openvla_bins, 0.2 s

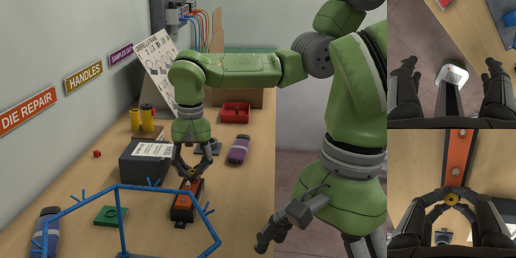R -3 105 921, 3 91 40, -100 2 3, 0, tips 19 -7 145, 18 7 144, -18 8 145, -18 -8 144. L 149 174 451, -7 91 41, -63 -36 69, 126, tips 18 74 147, 18 -74 147, -18 -74 147, -18 74 147. Base. Camera 522, -3 -92 -40

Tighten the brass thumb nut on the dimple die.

128 129 128 127 105 118 16 128 116 131 128 142 133 128 144 134 128 113 133 128 128 128 128 128 128 255 128 128 128 128 128 128 128 128 128 128 128 128 128 128 128
